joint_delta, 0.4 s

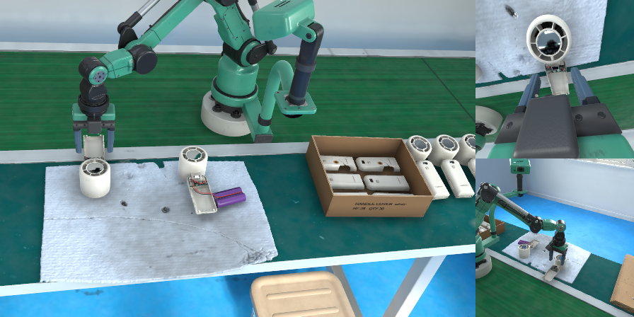R joints -29 34 123 0 90 -60, 332 184 79, 0 0 -100, 100 -1 0, 50. Camera 348 1060 833, -26 -71 -65, -96 22 15

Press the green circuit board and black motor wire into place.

R527500547500500473467
